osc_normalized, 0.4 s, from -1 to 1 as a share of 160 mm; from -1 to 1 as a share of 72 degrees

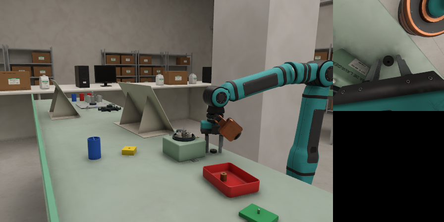R 524 -35 916, 0 0 -100, -90 43 0, 44. Camera 1079 773 1248, -38 -91 -17, -92 39 0

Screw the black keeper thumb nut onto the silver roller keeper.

[0.000, 0.000, 0.000, 0.000, 0.000, 0.000, 0.93]
